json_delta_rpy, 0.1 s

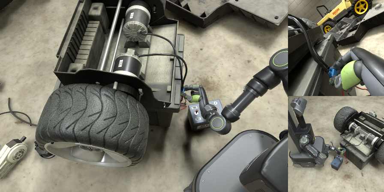R 487 -76 261, 88 43 -21, 42 -90 -6, 13, tips 12 31 112, 23 59 112, 6 59 115, -12 48 55, -26 46 51. Camera 172 295 1119, 42 -23 -88, -63 -77 -10

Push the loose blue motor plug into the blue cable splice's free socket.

{"arm": {"position": {"x": -0.2, "y": 0.2, "z": -1.2}, "grip": 0.00, "thumb": {"thumb_x": -0.1, "thumb_y": -2.2, "thumb_z": 2.1}, "index": {"index_x": -0.2, "index_y": 1.0, "index_z": 0.6}, "middle": {"middle_x": -0.1, "middle_y": 1.7, "middle_z": 0.9}}}
